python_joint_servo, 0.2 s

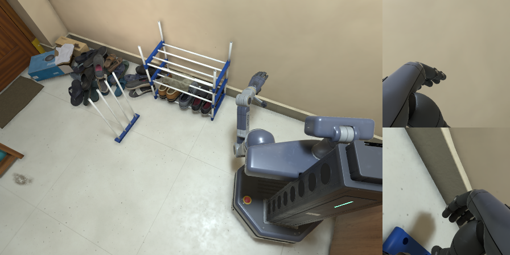R joints 23 30 73 63 14 -52 -107, 350 -623 117, -2 -41 -91, 99 -11 2, 49, tips 15 15 124, 21 79 126, 4 79 125, -12 80 121, -27 82 109. L joints 17 25 -4 113 41 -70 -26, 558 170 510, 58 -27 -77, -69 34 -64, 96, tips 15 12 123, 21 -104 125, 4 -106 125, -12 -107 121, -28 -103 103. Torso joints 18. Base. Camera -356 389 1586, 46 12 -88, 16 -99 -5
right.servo_j([0.394, 0.518, 1.267, 1.094, 0.247, -0.901, -1.864])
right.gripper.move(0.049)
right.move_thumb(0.015, 0.015, 0.124)
right.move_index(0.021, 0.079, 0.126)
right.move_middle(0.004, 0.079, 0.125)
right.move_ring(-0.012, 0.080, 0.121)
right.move_little(-0.027, 0.082, 0.109)
left.servo_j([0.292, 0.443, -0.066, 1.978, 0.722, -1.218, -0.448])
left.gripper.move(0.096)
left.move_thumb(0.015, 0.012, 0.123)
left.move_index(0.021, -0.104, 0.125)
left.move_middle(0.004, -0.106, 0.125)
left.move_ring(-0.012, -0.107, 0.121)
left.move_little(-0.028, -0.103, 0.103)
torso.move(0.018)
base.move(0.000, 0.000, 0.000)

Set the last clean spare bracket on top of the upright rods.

right.servo_j([0.449, 0.522, 1.252, 1.034, 0.242, -0.838, -1.904])
right.move_middle(0.003, 0.079, 0.125)
right.move_ring(-0.013, 0.080, 0.121)
left.move_thumb(0.016, 0.012, 0.123)
left.move_index(0.021, -0.106, 0.124)
left.move_little(-0.029, -0.105, 0.102)
